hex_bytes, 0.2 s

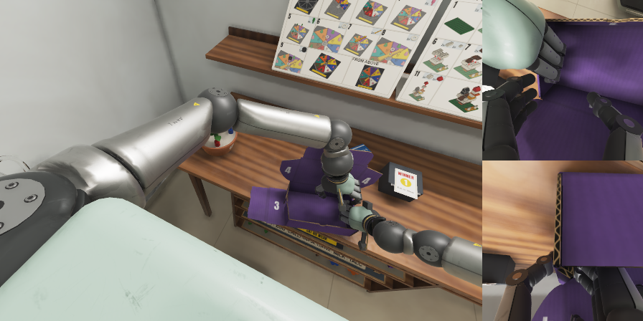R 398 698 281, 9 77 63, -100 6 8, 3, tips 0 -13 144, 23 12 146, 0 9 145, -23 6 144. L 334 632 304, 38 92 2, -91 37 19, 75, tips 0 46 145, 23 -48 147, 0 -46 147, -23 -47 147. Base. Camera 1501, 0 81 58, 100 0 0

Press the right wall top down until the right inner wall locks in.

800800800800800800FFF8008247DC8007E97F68007F37F48007F37F379176D8F47E78188E973280083E8018007FD800800822800800821800800800800
